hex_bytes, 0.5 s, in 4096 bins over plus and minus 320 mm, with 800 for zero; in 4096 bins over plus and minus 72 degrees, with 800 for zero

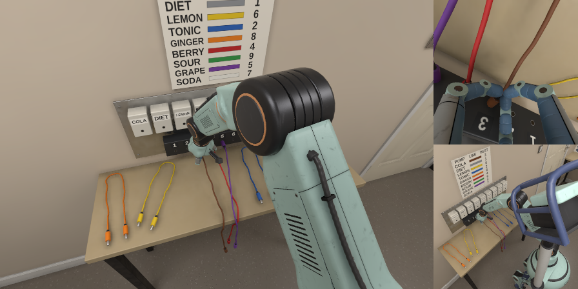R -67 604 563, -10 92 37, -96 2 -29, 0, tips 0 -13 132, 5 1 133, -4 2 133. Base. Camera 1515, 0 69 72, 100 0 0

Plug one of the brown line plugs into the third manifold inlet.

7D48058137F57B87FBDB6800800800800800800800800800800800800
